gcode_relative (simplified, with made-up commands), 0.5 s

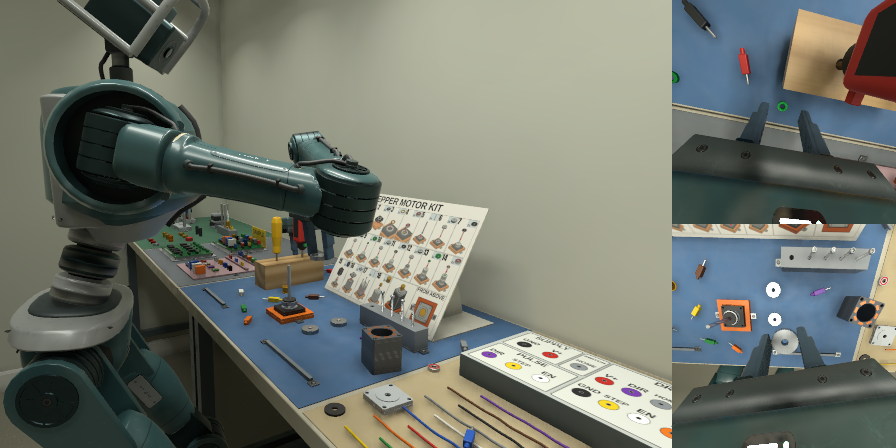R 384 -38 181, 15 7 -99, 50 -87 1, 36. L 463 456 59, 6 -16 -98, -96 -26 -1, 42. Base. Camera 143 -908 386, 30 94 -16, 95 -30 1

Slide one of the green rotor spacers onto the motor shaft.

T1 G91 G1 X-30.4 Y115.8 Z13.0 A0.0 B-0.4 C0.4 S32.1
